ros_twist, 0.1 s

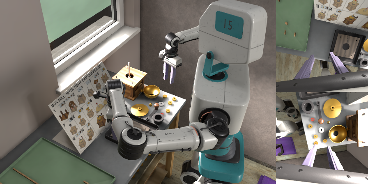R 293 -351 154, 0 0 -100, 82 -58 0, 39. L 450 139 197, 0 0 -100, 5 -100 0, 61. Base. Camera 139 1009 1215, 18 -74 -65, -97 -24 0

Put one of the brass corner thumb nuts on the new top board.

right_twist: {linear: {x: -0.077, y: -0.002, z: -0.186}, angular: {x: 0.00, y: 0.00, z: 0.00}}
right_gripper: {position: 0.039}
left_twist: {linear: {x: 0.000, y: 0.000, z: 0.000}, angular: {x: 0.00, y: 0.00, z: 0.00}}
left_gripper: {position: 0.061}
cmd_vel: {linear: {x: 0.000, y: 0.000}, angular: {z: 0.00}}
